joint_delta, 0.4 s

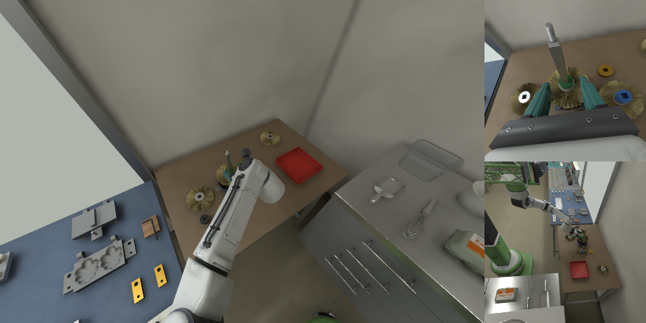R joints -65 54 104 116 -3 -68 113, 856 -13 133, 82 6 -58, 8 -100 0, 56. Torso joints 582. Base. Head -31 50. Camera 508 155 649, 55 -33 -77, -52 -86 0

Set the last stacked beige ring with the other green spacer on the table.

R515495497464510522497500 B500500500
